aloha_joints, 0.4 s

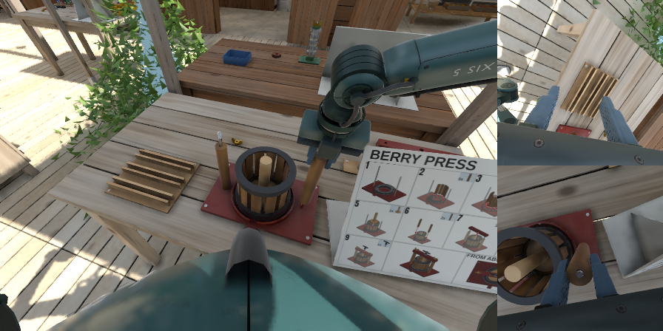R joints 123 37 -122 121 -86 69 97, 413 -154 212, 20 -7 -98, -32 -95 0, 28. L joints 108 103 -83 122 93 -94 -73, 335 460 302, 34 0 -94, 94 -3 34, 56. Torso joints 377. Base. Head 0 49. Camera 107 0 542, 66 0 -75, 0 -100 0
[1.892, 1.804, -1.455, 2.126, 1.620, -1.644, -1.279, 0.51, 2.141, 0.654, -2.134, 2.117, -1.498, 1.206, 1.688, 0.26, 0.377, 0.000, 0.000, 0.000, 0.000, 0.848]

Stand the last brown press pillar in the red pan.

[1.892, 1.805, -1.456, 2.127, 1.619, -1.642, -1.279, 0.51, 2.069, 0.626, -2.198, 2.121, -1.609, 1.129, 1.753, 0.00, 0.377, 0.000, 0.000, 0.000, 0.000, 0.847]
